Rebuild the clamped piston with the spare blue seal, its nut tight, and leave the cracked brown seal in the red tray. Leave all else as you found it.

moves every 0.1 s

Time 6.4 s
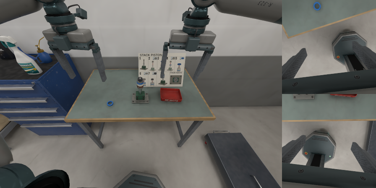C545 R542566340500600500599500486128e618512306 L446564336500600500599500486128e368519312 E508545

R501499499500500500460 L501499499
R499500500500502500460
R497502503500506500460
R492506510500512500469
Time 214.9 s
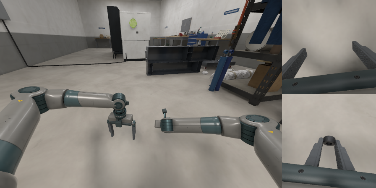C529 R544650396511571570599500485032e611576317 L473637357500600500599500485128e392554335 E509529

B501561545
B501558543
B501554540
B501550538
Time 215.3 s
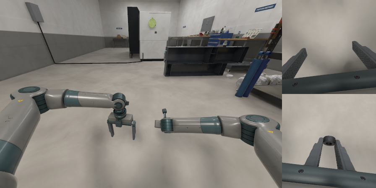C529 R544650396511571570599500485032e611576317 L473637357500600500599500485128e392554336 E509529

B502547535
B502543533
B501539529
B501535526
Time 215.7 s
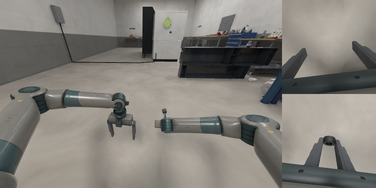C529 R544650396511571570599500485032e611576317 L473637357500600500599500485128e392554335 E509529

B501531523
B501527520
B501522517
B501517513
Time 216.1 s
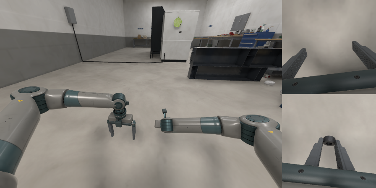C529 R544650396511571570599500485032e611576317 L473637357500600500599500485128e392554336 E509529

B501513510
B501509506
hold
B501501501
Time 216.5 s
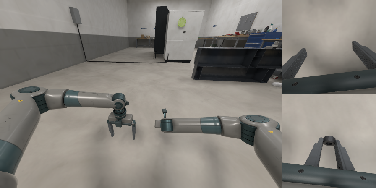C529 R544650396511571570599500485032e611576317 L473637357500600500599500485128e392554336 E509529

B504500500
B508501501
B513501501
B517502501
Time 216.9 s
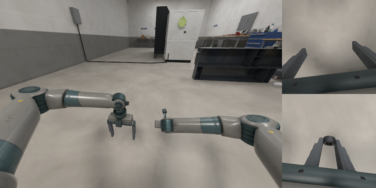C529 R544650396510571570599500485032e611576317 L473637357500600500599500485128e392555336 E509529

B521502501
B525503501
B528503502
B532504502
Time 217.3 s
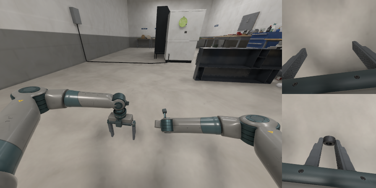C529 R544650396510571570599500485032e611576317 L473637357500600500599500485128e392554336 E509529

B536504503
B540504503
B543504503
B546505503
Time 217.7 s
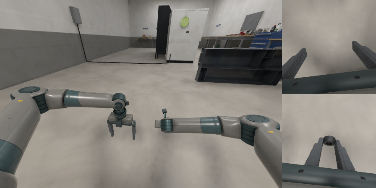C529 R544650396510571570599500485032e611576317 L473637357500600500599500485128e392555336 E509529

B549506503
B553506504
B556506504
B559506504
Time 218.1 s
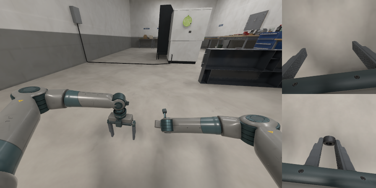C529 R544650396510571570599500485032e611576317 L473637357500600500599500485128e392554336 E509529

B561507504
B563507504
B566508505
B568508505
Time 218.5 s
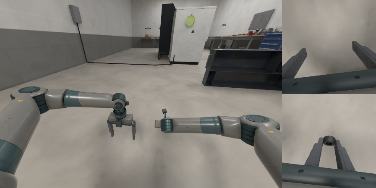C529 R544650396510571570599500485032e611576317 L473637357500600500599500485128e392554336 E509529

B571508505
B572508505
B574508505
B575509505
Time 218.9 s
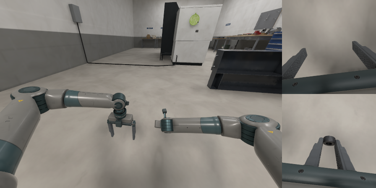C529 R544650396510571570599500485032e611576317 L473637357500600500599500485128e392554336 E509529

B577509505
B578509506
B579509506
B579509505
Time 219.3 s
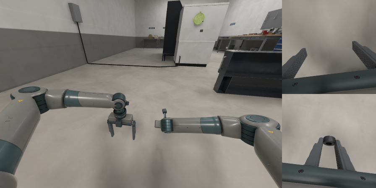C529 R544650396510571570599500485032e611576317 L473637357500600500599500485128e392554336 E509529

B579509505
B580509506
B580509506
B580509505
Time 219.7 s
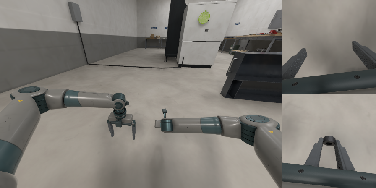C529 R544650396510571570599500485032e611576317 L473637357500600500599500485128e392554336 E509529

B579509505
B579509506
B579509506
B578508505
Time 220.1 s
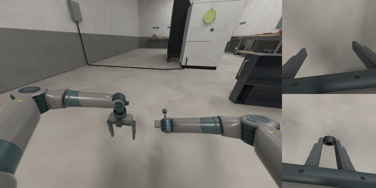C529 R544650396510571570599500485032e611576317 L473637357500600500599500485128e392554336 E509529

B576508505
B574508505
B573509505
B572508505
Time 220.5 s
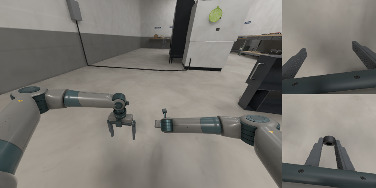C529 R544650396510571570599500485032e611576317 L473637357500600500599500485128e392554336 E509529

B570508505
B568507505
B565508504
B563507504
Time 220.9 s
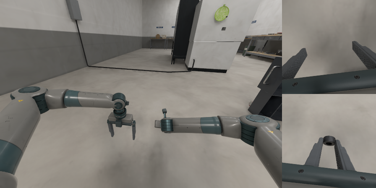C529 R544650396510571570599500485032e611576317 L473637357500600500599500485128e392554336 E509529

B560507504
B557506505
B554506504
B552506504
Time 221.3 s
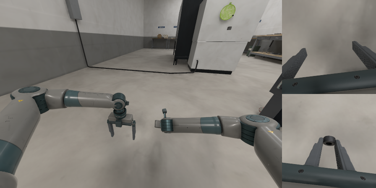C529 R544650396510571570599500485032e611576317 L473637357500600500599500485128e392554336 E509529

B549506503
B545505503
B541504503
B538504503
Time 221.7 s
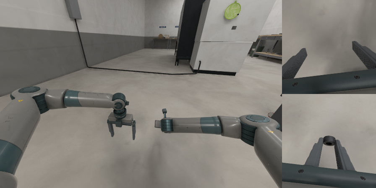C529 R544650396510571570599500485032e611576317 L473637357500600500599500485128e392554336 E509529

B535504502
B531504502
B527503502
B523502502
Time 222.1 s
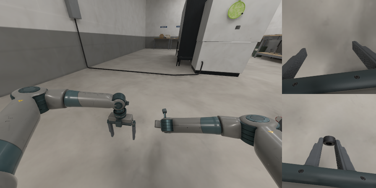C529 R544650396510571570599500485032e611576317 L473637357500600500599500485128e392554336 E509529

B519502501
B515502501
B511501501
B507501501
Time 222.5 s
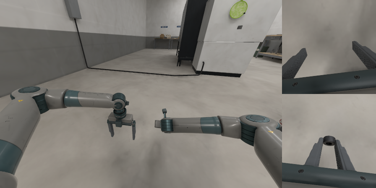C529 R544650396510571570599500485032e611576317 L473637357500600500599500485128e392554336 E509529

B504500500
B503500499
B506500498
B511501498
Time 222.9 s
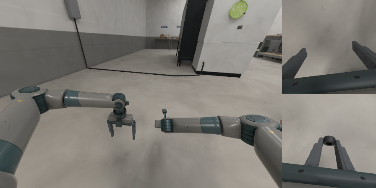C529 R544649396510570570599500485032e611576317 L473637357500600500599500485128e392554336 E509529

B517501497
B522501496
B527501495
B531502494
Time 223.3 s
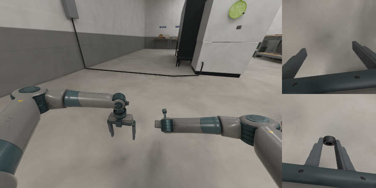C529 R544650396510571570599500485032e611576317 L473637357500600500599500485128e392555336 E509529

B536502493
B541502491
B545501491
B549502490
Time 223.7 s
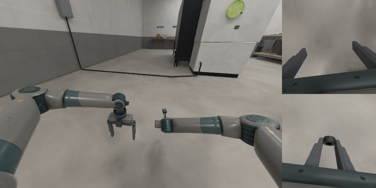C529 R544650396510571570599500485032e611576317 L473637357500600500599500485128e392554336 E509529

B553502490
B557503488
B561502488
B564502487
